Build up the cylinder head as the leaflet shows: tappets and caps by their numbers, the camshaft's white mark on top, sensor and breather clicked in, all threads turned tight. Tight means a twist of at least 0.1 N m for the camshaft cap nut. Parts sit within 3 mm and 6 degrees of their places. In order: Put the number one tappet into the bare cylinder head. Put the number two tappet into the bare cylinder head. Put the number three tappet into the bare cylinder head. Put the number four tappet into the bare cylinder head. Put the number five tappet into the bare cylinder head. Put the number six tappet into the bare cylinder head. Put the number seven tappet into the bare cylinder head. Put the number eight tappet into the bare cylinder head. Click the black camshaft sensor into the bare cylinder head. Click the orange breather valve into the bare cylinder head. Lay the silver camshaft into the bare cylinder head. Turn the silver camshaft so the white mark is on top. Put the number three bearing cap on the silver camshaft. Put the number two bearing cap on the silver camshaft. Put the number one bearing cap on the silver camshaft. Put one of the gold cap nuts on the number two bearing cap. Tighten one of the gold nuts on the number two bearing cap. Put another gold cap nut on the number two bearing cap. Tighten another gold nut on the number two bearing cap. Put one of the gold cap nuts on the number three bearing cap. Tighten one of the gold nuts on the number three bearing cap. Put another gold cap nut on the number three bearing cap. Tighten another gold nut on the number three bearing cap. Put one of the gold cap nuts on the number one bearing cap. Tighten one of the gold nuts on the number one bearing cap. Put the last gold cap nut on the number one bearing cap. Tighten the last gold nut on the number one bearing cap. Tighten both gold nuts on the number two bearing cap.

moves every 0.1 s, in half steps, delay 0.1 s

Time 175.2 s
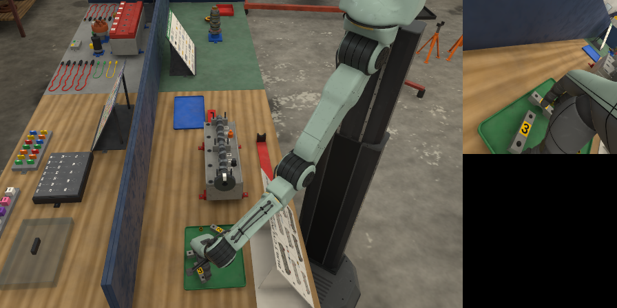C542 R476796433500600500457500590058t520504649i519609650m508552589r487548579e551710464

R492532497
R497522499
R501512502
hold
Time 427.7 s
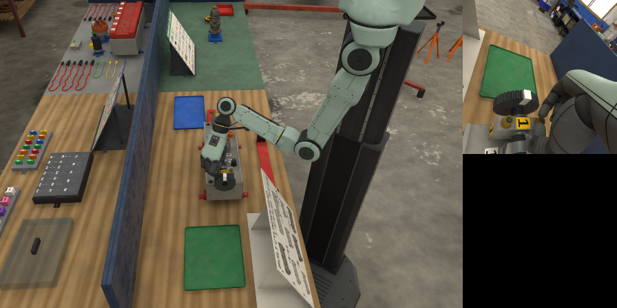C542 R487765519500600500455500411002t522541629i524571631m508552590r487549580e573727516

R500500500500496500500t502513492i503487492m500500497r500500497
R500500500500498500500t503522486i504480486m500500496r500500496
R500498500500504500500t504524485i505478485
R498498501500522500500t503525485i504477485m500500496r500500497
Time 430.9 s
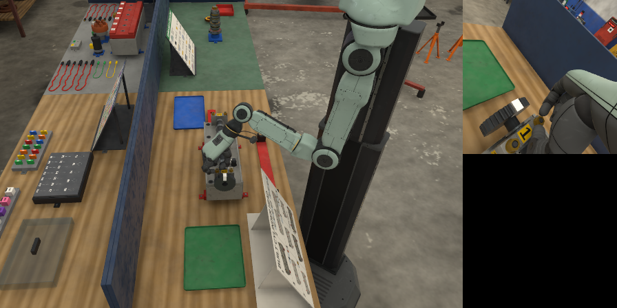C542 R487765519500600500414500450008t522537629i524576631m508552589r487548579e588729509

R498500501
Rr500500501
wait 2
R501478502
R501458508
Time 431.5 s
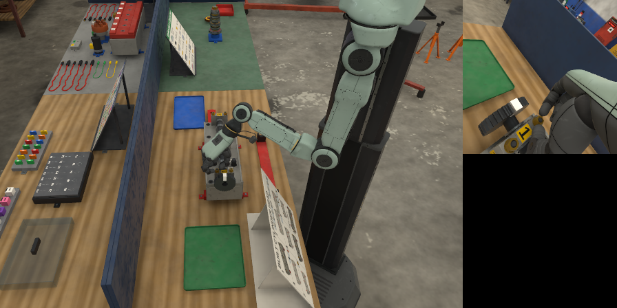C542 R487765520500600500414500450008t522537629i524576631m508552589r487548580e588729509

R496458540500498500500
R494470575500496500500
R493486599499494498500
R491496606499494498500
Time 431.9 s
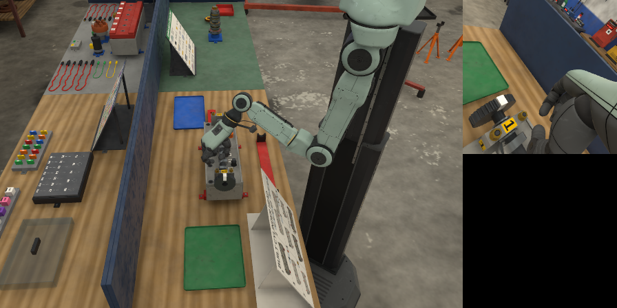C542 R486757528499600500414499448008t522537629i524576631m508552589r487548580e583729513

R492500608500494500500
R493500605502494499500
R495502605502494499500
R495506598502494499500
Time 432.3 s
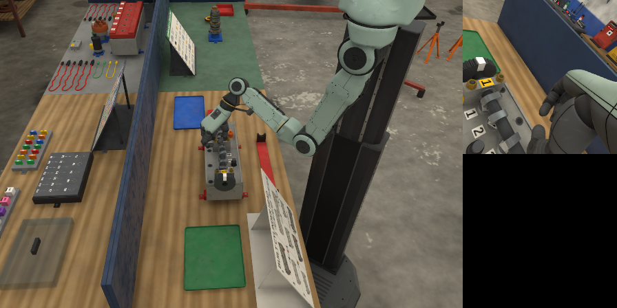C542 R484757552500600499417499444008t522537629i524576631m508552589r487548580e572726524

R495522566
R498534529
R500526506
hold
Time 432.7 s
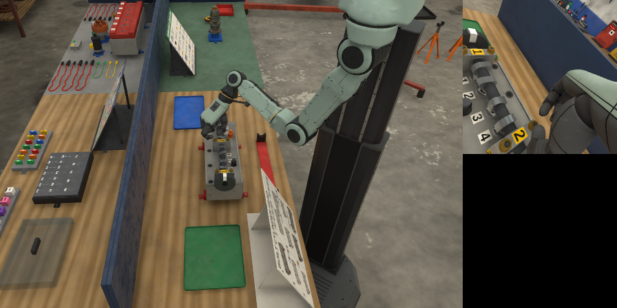C542 R483761567500600499419499442008t522537629i524576631m508552589r487548580e567722532

hold
hold
R498512501
R498522501
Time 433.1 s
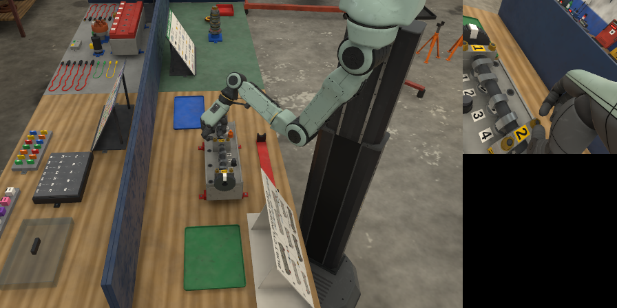C542 R483762567500600500418500442008t522537629i524576631m508552589r487548580e567722532

hold
R502504499
R502500499
hold
